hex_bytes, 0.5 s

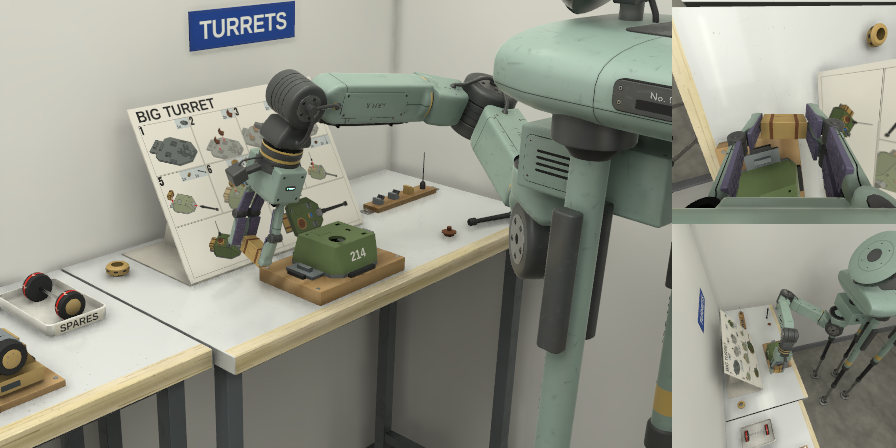R -117 527 1340, -26 96 9, -60 -24 76, 54. Base. Camera 612, 1 34 94, 100 -2 0

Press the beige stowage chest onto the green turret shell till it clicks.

4F96C37EEA946D56AE910800800800
